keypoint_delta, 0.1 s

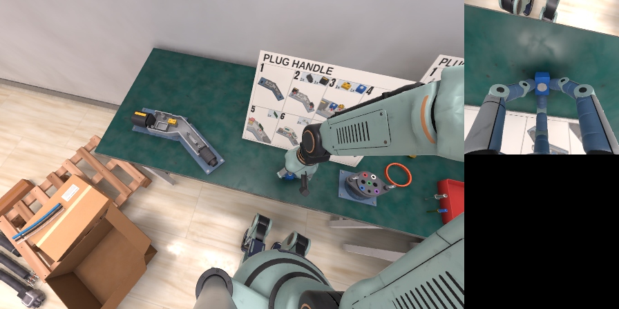R 200 613 177, 0 100 0, -82 0 57, 23, tips 0 -20 146, 19 11 146, -14 8 146. Base. Camera 642, 0 93 36, 100 0 0

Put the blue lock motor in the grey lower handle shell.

R500486501486501507512501491t500506498i493495497m506496497
